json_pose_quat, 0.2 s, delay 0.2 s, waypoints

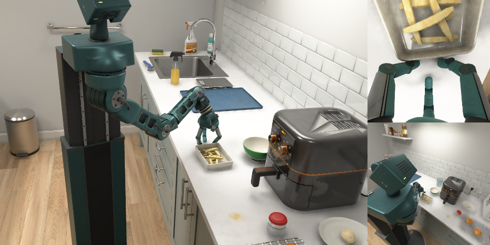R -66 525 18, 0 0 -100, -76 -65 0, 43, tips 0 -30 152, 26 15 152, -26 15 152. Base. Camera 1199 -378 878, -77 47 -44, 50 87 5
{"arm": {"position": [-0.066, 0.525, 0.018], "rotation": [0.000, -0.908, 0.418, 0.000], "gripper": 0.043, "thumb": [0.000, -0.030, 0.152], "index": [0.026, 0.015, 0.152], "middle": [-0.026, 0.015, 0.152]}, "base": [0.000, 0.000, 0.000]}

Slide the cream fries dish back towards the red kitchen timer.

{"arm": {"position": [-0.021, 0.508, 0.018], "rotation": [-0.001, -0.905, 0.425, 0.007], "gripper": 0.042, "index": [0.026, 0.015, 0.153]}}
